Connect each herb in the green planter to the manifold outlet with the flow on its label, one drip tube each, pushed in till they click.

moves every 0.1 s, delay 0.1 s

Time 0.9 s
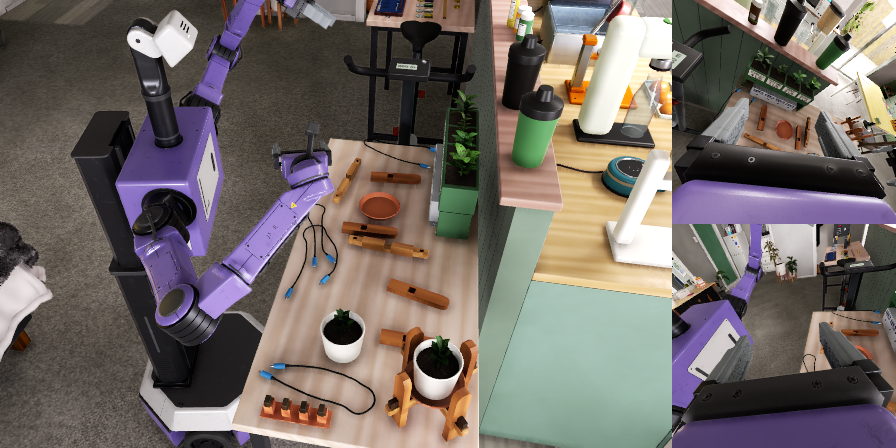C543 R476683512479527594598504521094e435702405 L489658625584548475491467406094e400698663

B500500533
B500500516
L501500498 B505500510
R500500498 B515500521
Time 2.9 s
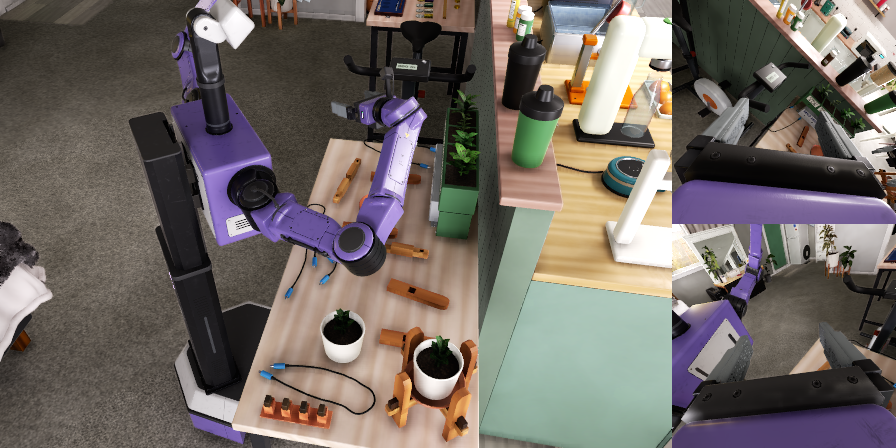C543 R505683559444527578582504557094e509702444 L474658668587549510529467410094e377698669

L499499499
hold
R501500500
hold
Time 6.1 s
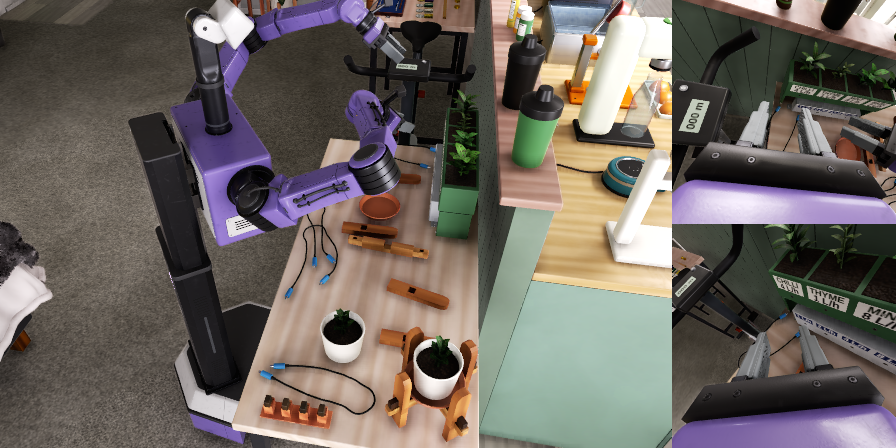C543 R550724595565558550550516415042e517678485 L550696641574565479477495403042e430685661

R519525514494524503500 L537519486504508502500
R519526514494524503500 L534517487504507501500
R519527514495524503500 L529515489504506501500
R518529514495524503500 L523511491503505501500
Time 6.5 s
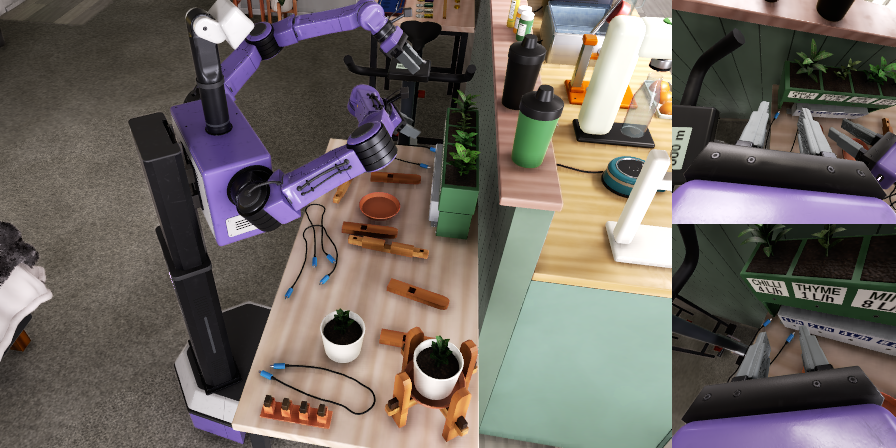C543 R556733600573563527525512404042e516677504 L562702637570567476469499405042e442686654

R518532514495524503500 L516508494502504501500
R517535514495524503500 L510504496
R517538514495524502500
R516539514495523502500
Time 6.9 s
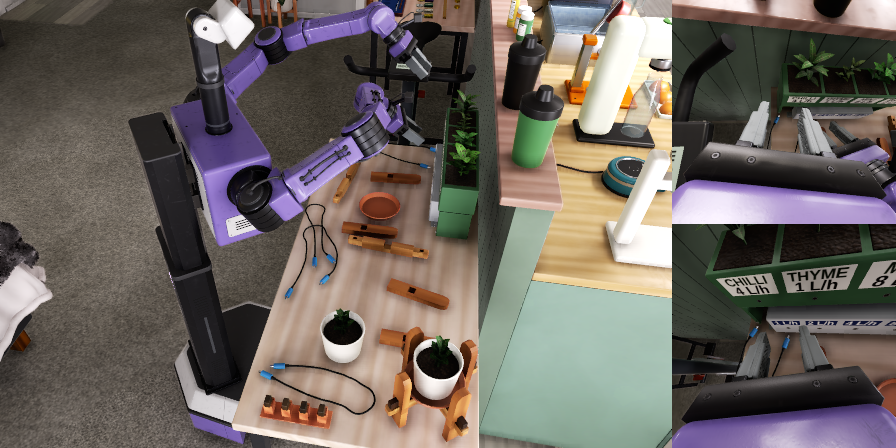C543 R562744604575567502498506400042e513684523 L566704635568568475465500406042e447687650

R515538513495521502500
R511531511496517502500
R508523508497512502500
R504513504499507501500
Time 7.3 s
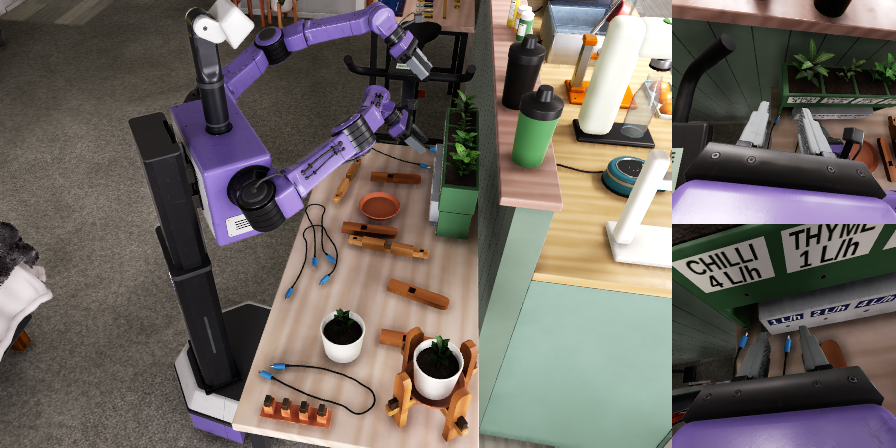C543 R567755608571568483476501403042e506697539 L566704636569568475466500406042e447687650

R502507502
R501503500500502500500
hold
R500500500
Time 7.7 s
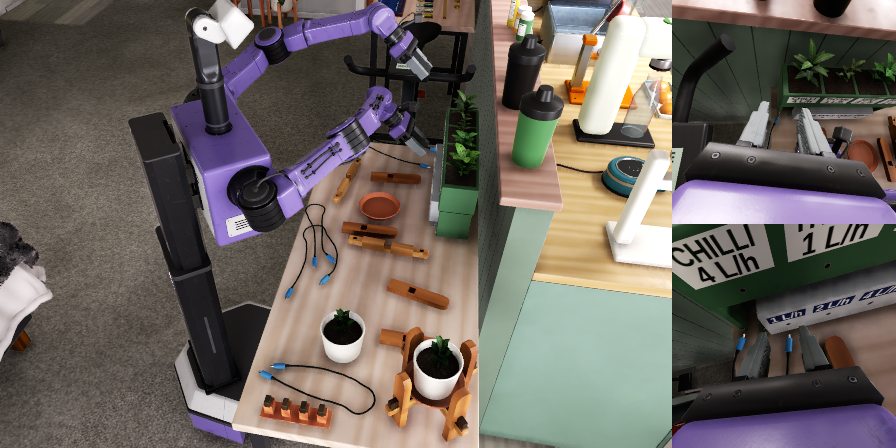C543 R567756609570568481473500404042e504700541 L566704635569568475466500406042e447687650

hold
hold
L500500500
R501502500500498500488
R502507500500496500500
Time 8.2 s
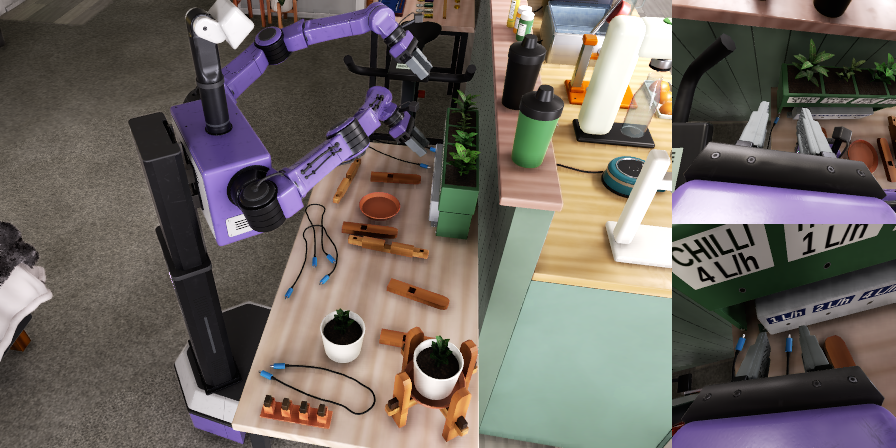C543 R567756609570568480473500404037e504700541 L566704635569568475466500406042e447688650

R504514499500493500500
R505522499500490500500
R505526499500489500500
R504528500500490500500
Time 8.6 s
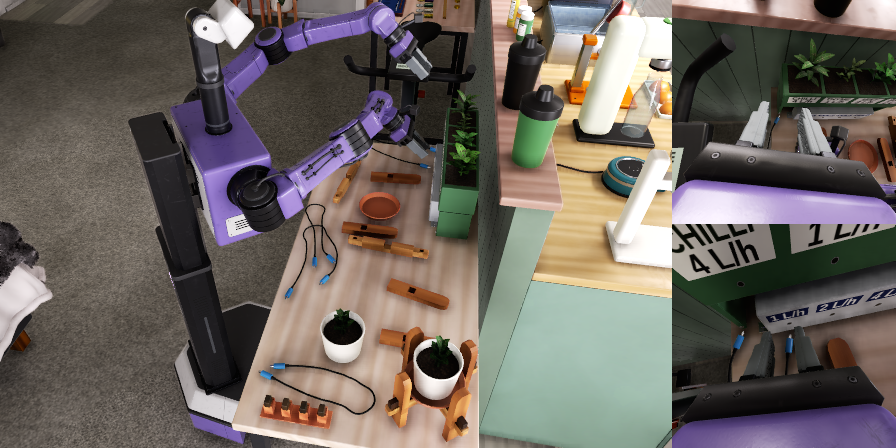C543 R568761609572568486481500402030e508701538 L566704635569568475466500406042e447688650

R502525500
R501522500
R500516500
R500509500500499500500
